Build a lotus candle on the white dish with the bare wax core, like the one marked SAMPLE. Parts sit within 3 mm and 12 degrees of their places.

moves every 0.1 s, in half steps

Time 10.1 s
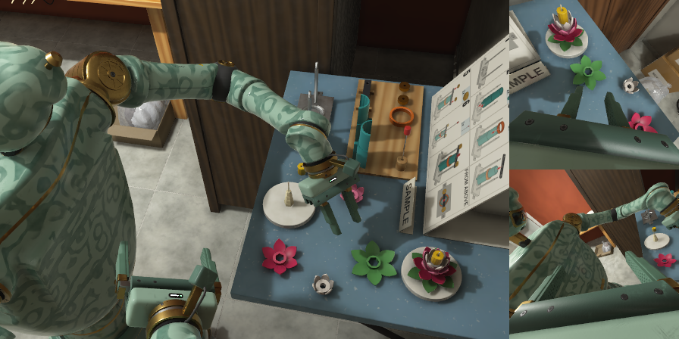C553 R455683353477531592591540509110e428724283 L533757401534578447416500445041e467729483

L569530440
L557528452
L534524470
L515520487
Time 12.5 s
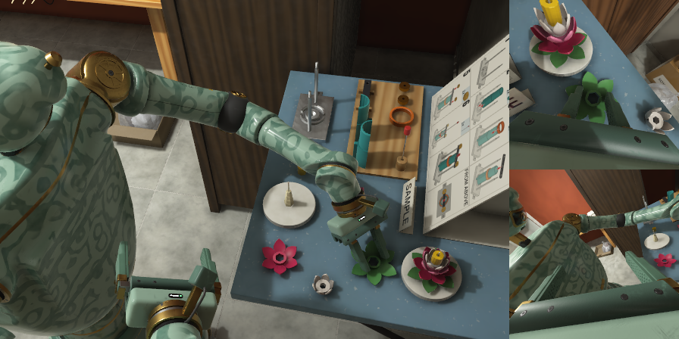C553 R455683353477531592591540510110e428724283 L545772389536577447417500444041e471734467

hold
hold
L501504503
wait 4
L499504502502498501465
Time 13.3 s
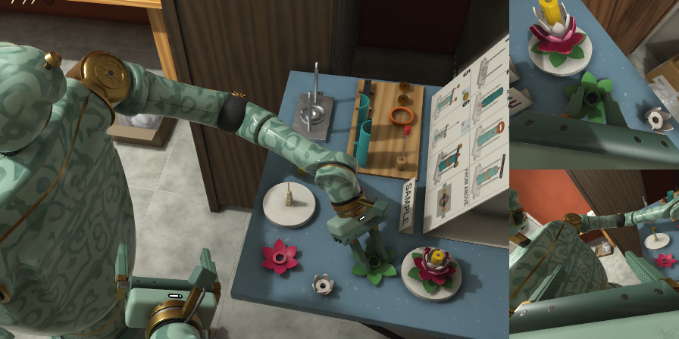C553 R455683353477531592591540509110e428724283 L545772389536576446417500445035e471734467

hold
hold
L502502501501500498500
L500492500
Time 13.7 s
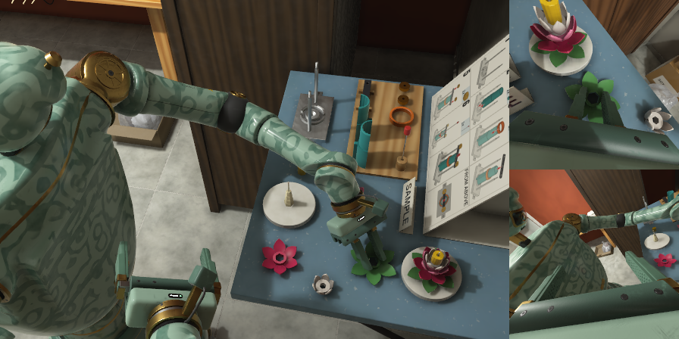C553 R455683353477531592591540510110e428724283 L544773389536576447417500444028e471734467

L499472502
L484452515500502500500
L455442538500504500500e484486557
L434440559500506500500e471486579
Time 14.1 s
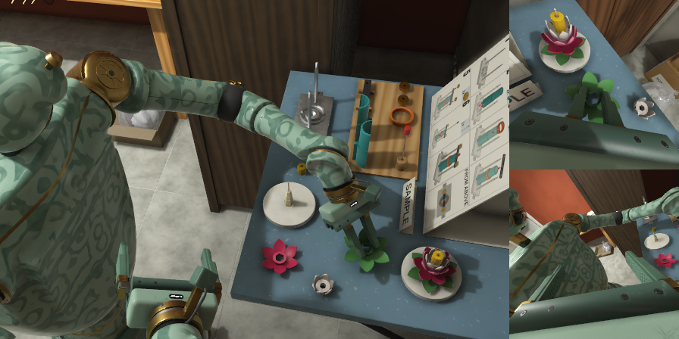C553 R455683353477531592591540510110e428724283 L539763395536576447416501445027e470732474

L424442566499508502500
L421444566499510502500
L422446565499510502500
L421444566501508503500
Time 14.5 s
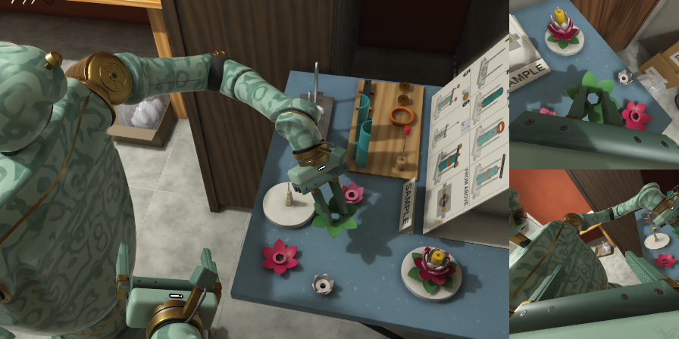C553 R455683353477531592591540510110e428724283 L523751409533576444414501450027e462726492

L421444566501508503500
L422446569499508502500
L422446569499508502500
L428466561499508502500e432418572
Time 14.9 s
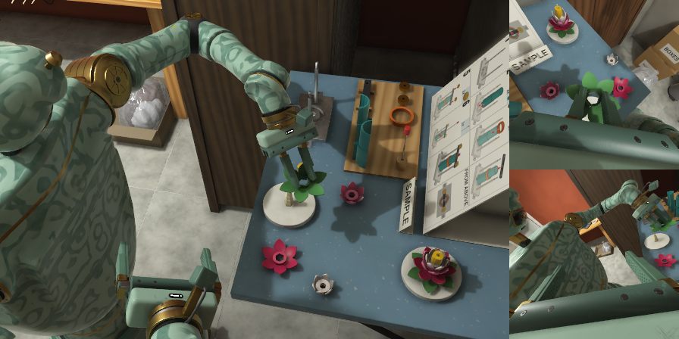C553 R455683353477531592591540510110e428724283 L508740423530576443411501454027e450713510

L442500547501508503500
L462524528500506500500
L483526512500504500500
L495518502
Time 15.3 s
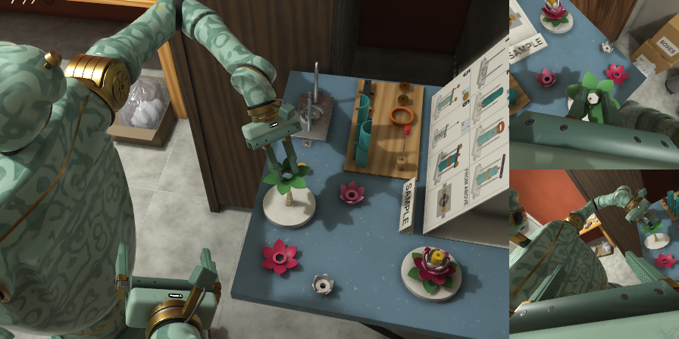C553 R455683353477531592591540509110e428724283 L501744428528576442410500457027e441701517

L499510502
L499506502
hold
hold
hold
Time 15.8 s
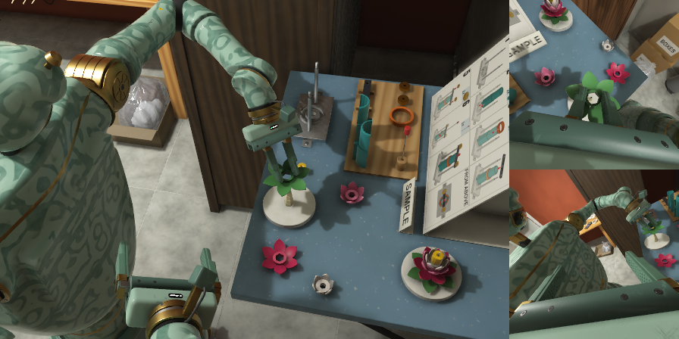C553 R455683353477531592591540510110e428724283 L501745428528577442410500457027e441702517

L501516498
L503536499500498500500
L503552499
L502560501500498500500
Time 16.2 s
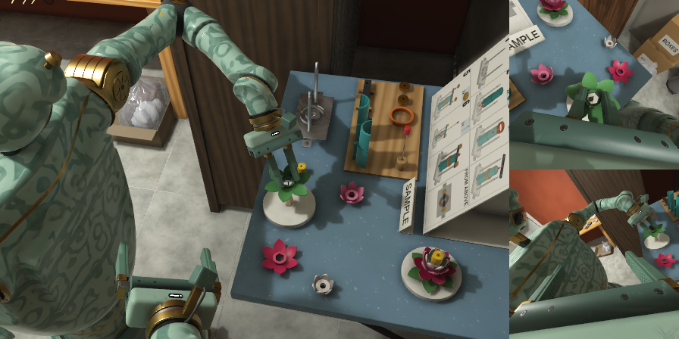C553 R455683353477531592591540509110e428724283 L502752428528577442410500456027e441706516

L500562500
L500560500
L497548501
L497532501
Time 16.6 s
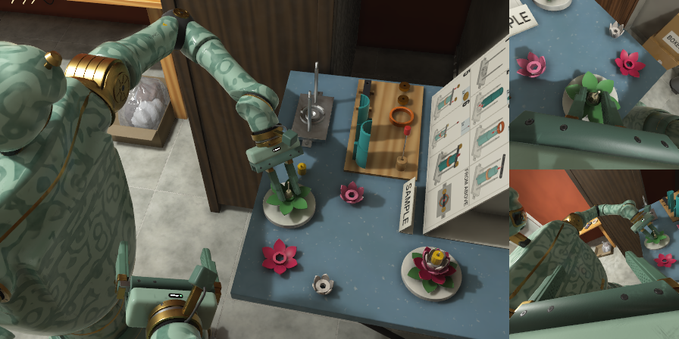C553 R455683353477531592591540509110e428724283 L502764428528576442410500456027e439713515

L498522499
L500516500
L499512502
hold
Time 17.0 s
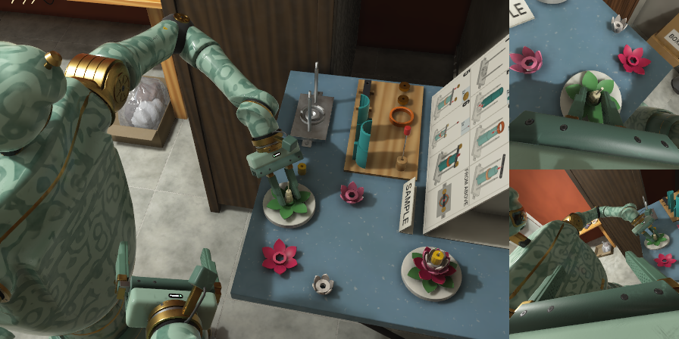C553 R455683353477531592591540509110e428724283 L502768428528576442410500456027e439716514

hold
hold
L499500502500500500510
L499500502500500500507
hold
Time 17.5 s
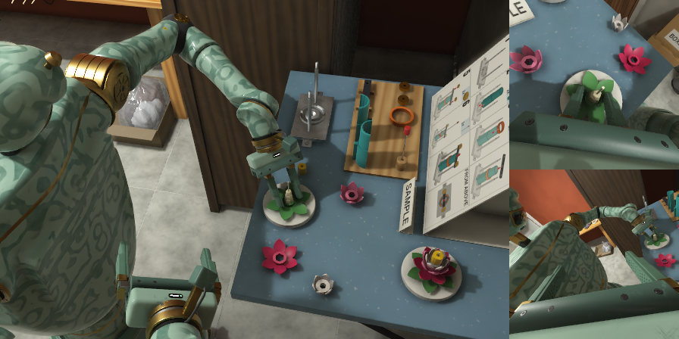C553 R455683353477531592591540510110e428724283 L502768428528576442410500456037e439716514

hold
L499490497
L498476495
L494470475502498501540
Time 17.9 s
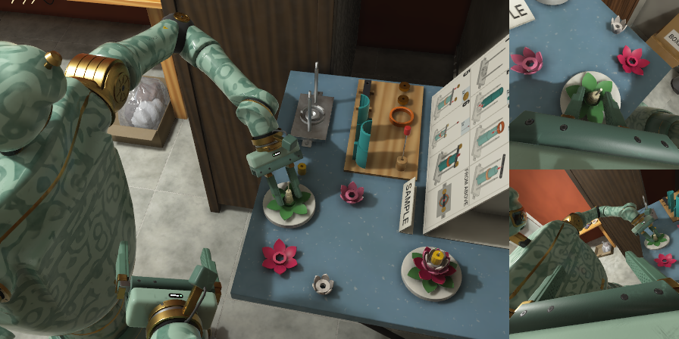C553 R455683353477531592591540510110e428724283 L502766428528577442410500456034e439715514

L488474443505496503540
L483480416507496503540
L482482405507496503527
L482482405507496503500
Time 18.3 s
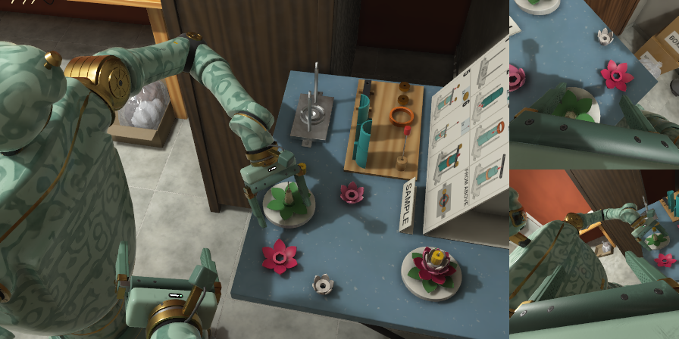C553 R455683353477531592591540510110e428724283 L499762412528580447412500453101e447725505

L481482406509494504500
L484496419507496503500
L487520440505496503500
L491532467504498502500
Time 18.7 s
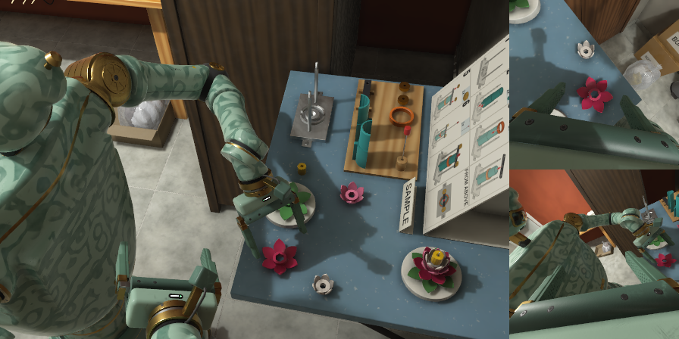C553 R455683353477531592591540510110e428724283 L495762396528583452413500450101e458734489

L494526488
L498516499
L499508502
L500504500
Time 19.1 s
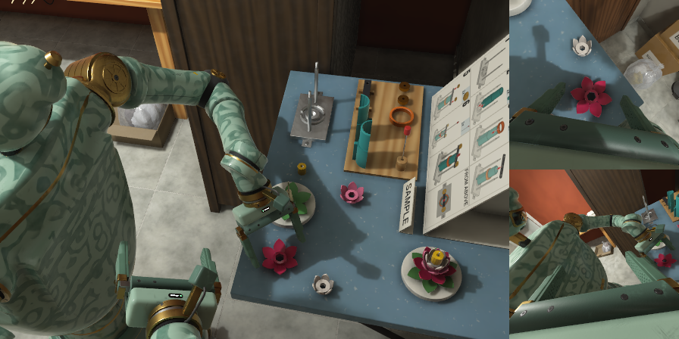C553 R455683353477531592591540509110e428724283 L495766394527584452413500450101e458736487

hold
hold
hold
L499508502502500501500
L500520500
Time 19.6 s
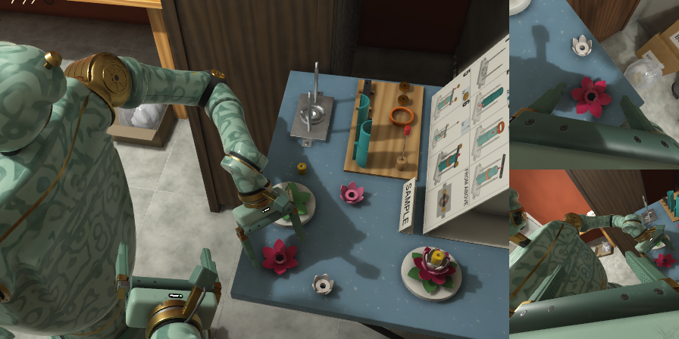C553 R455683353477531592591540510110e428724283 L495767394527584453413500450101e457736487

L500528500
L500530500
L500524500
L500516500
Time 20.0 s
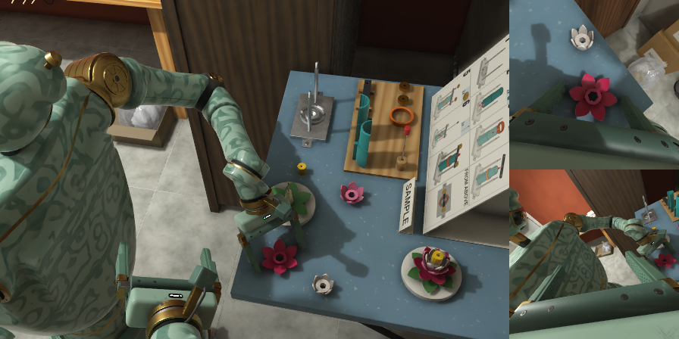C553 R455683353477531592591540510110e428724283 L495773394527584453413500450101e455738487

hold
L498502499
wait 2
L499500502
hold
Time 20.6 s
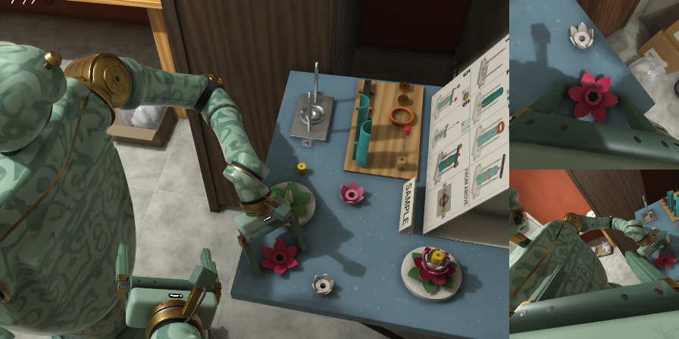C553 R455683353477531592591540510110e428724283 L495774394527584453413500450101e455739487

L500498500500498500460
L500498500500498500460
L500498500500500500460
L499500502500500500490
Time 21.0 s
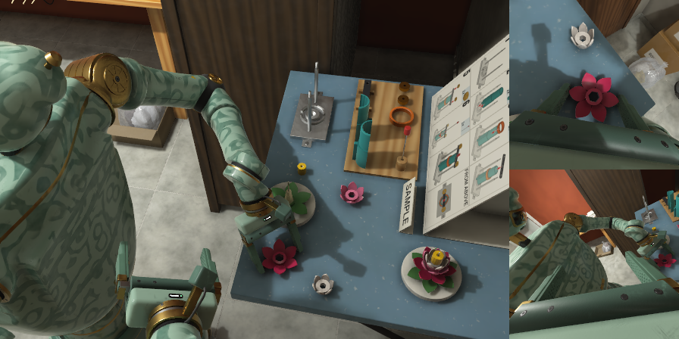C553 R455683353477531592591540510110e428724283 L495774394527584453414500450085e455739487

L500496500500500500490
L498482499500500500490
L499464502
L501436507500494500500
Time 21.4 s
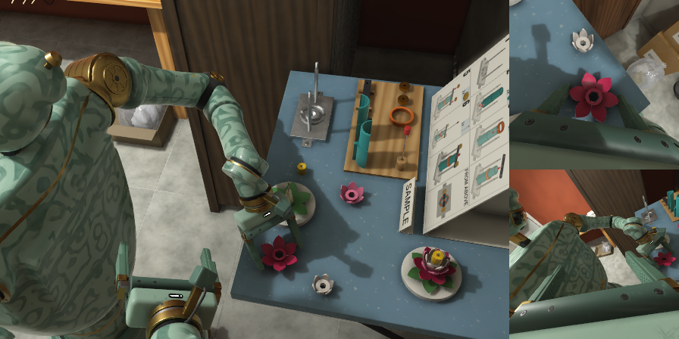C553 R455683353477531592591540510110e428724283 L495770394527584453414500450085e456737487

L503416517500488500500
L509414537500484500500
L511424561499482502500
L516438581500480500500
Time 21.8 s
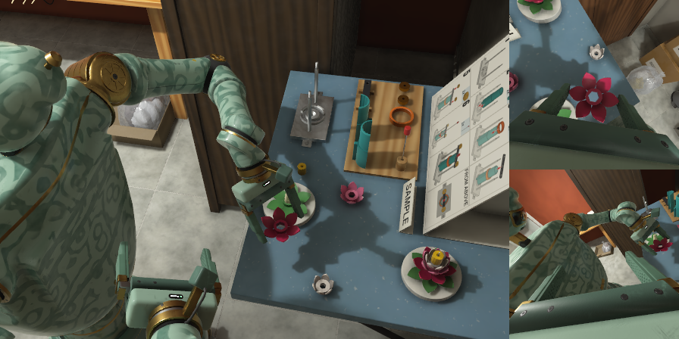C553 R455683353477531592591540510110e428724283 L497752404533584457421500439085e460729492

L517454590500480500500
L517462595500482500500e456452568
L515468594502482501500
L514486578502484501500
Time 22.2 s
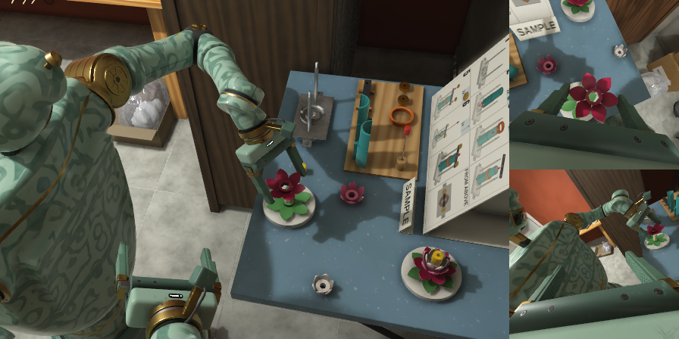C553 R455683353477531592591540510110e428724283 L501744423538584462429500429085e452718506

L512506557500486500500
L507516532
L503516512501496498500
L499512502
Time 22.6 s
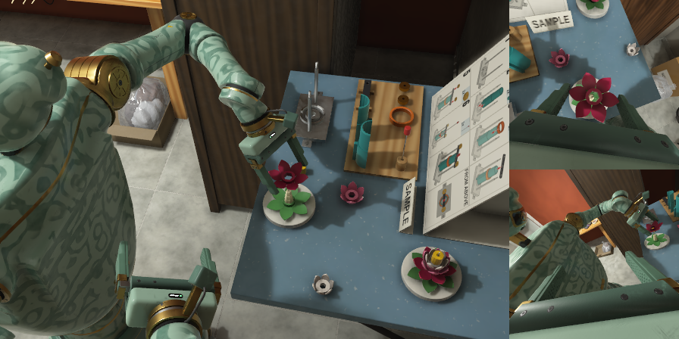C553 R455683353477531592591540509110e428724283 L502748429540584464433500426085e446714512

L500506500
hold
hold
hold
L498514499
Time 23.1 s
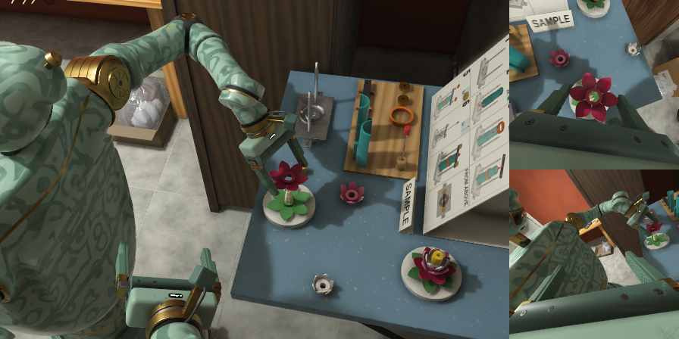C553 R455683353477531592591540510110e428724283 L502748429541584464433500426085e446714512

L496530500
L497546501499502502500
L498554499
L498554499500500500500
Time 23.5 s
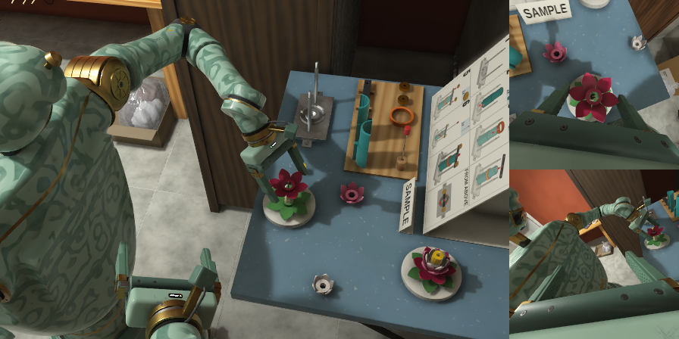C553 R455683353477531592591540510110e428724283 L502755429540584463433499426085e444717511

L498546499
L497536501
L497526501
L500516500
